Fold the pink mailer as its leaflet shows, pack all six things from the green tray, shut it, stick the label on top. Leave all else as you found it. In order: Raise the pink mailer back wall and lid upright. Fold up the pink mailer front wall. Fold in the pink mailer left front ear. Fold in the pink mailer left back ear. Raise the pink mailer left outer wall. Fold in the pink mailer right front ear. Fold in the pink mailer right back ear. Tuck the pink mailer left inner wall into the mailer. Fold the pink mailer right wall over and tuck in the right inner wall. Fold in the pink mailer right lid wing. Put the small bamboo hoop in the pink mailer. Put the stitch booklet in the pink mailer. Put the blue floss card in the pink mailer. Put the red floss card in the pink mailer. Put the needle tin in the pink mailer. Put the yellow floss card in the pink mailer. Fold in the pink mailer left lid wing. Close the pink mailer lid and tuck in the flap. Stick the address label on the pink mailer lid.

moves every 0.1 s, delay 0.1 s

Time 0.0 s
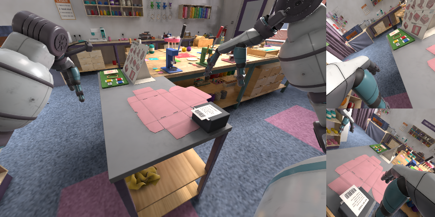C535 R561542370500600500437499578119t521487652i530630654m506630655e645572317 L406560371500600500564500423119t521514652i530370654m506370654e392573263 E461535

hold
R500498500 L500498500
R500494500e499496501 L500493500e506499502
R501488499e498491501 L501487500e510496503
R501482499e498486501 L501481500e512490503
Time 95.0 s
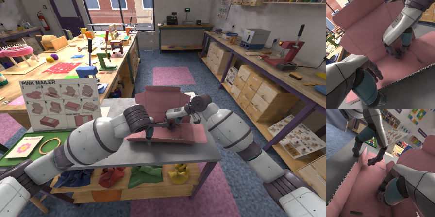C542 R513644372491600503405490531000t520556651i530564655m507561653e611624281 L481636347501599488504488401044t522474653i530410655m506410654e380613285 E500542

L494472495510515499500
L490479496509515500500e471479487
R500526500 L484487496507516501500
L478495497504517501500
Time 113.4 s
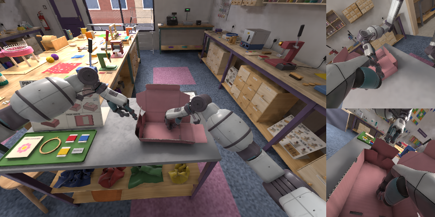C542 R513644372491600503405490531000t520556651i530564654m507561653e611624282 L446619371504600500400504505000t544405617i540366650m507450581e356577285 E500542

L505503503i500498499
hold
Li500497499
Lt501501502i500499500
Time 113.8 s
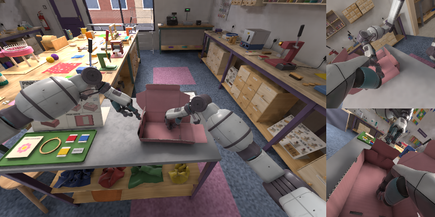C542 R513644372491600503405490531000t520556651i530564654m507561653e611624281 L448619371505600500400505505000t544405617i540365650m507450581e357577287 E500542

Lt500514516i496500501m500499501
Lt494545534i493502502m501498505
Lt486579536i489504503m501499507
Lt480589518i487505502m501497510
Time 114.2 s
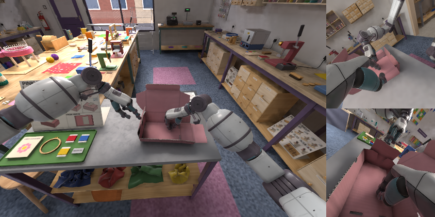C542 R513644372491600503405490531000t520556651i530564654m507561653e611624281 L448619371505600500400505506004t541433643i534366652m508449584e357577287 E500542

Lt483565501m500497508
Lt490534495
Lt496513497i496500500
hold
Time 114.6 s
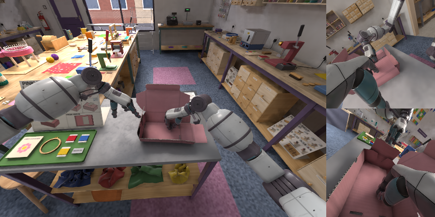C542 R513644372491600503405490531000t520556651i530564654m507561653e611624281 L448619371505600500400505506083t522512653i523371653m508446593e357577287 E500542

L504504502500500497500t499494501i498502500
L512506498501499490500t500490501i500504501
L518510495502499484500t500488501i500506501
L518512497503499482500t500489500i500505499
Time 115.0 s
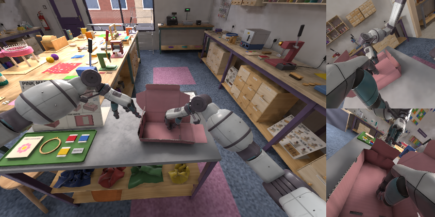C542 R513644372491600503405490531000t520556651i530564655m507561653e610624281 L452619370513599501401513505071t522505653i521380656m508446593e356579285 E500542

L516514500504499482500t500490500i500505499
L516515502503499482500t500490500i501504498
L516514502503498483500t500490500i500505499e501523485
L515512502503498485500t500489500i500507500e501519486
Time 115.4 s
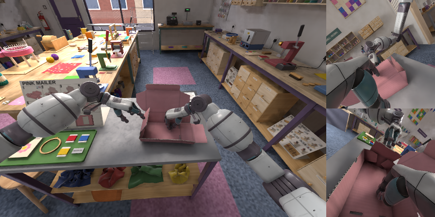C542 R513644372491600503405490531000t520556651i530564654m507561653e611624281 L460623369538592506407537505054t522492653i522389655m508446593e356588279 E500542

L513511501504497488500t500490500i500508500
L513510502504497489500t500490500i500509500
L513510502503498492500t500492500i500510500
L512508502503498496500t500499500i500510500
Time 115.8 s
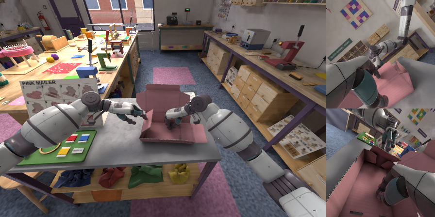C542 R513644372491600503405490531000t520556651i530564654m507561653e611624282 L466626368552584513415552504036t522479653i522400655m508446593e357595273 E500542

L512506502504497499500t500498500i500505500
L514507502504497501500t500501500
L514507502503498501500t501490498i501510498m500500498
L509505502t502478496i503521496m500501496
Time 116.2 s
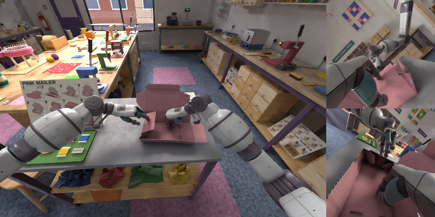C542 R513644372491600503405490531000t520556651i530564654m507561653e611624282 L471627368553582519416553505030t522477653i522407655m508446593e358599271 E500542

L503504503t502473494i504526494
Lt499508501i499494501m500499502
Lt498519503i497484503m500499503
Li497478504
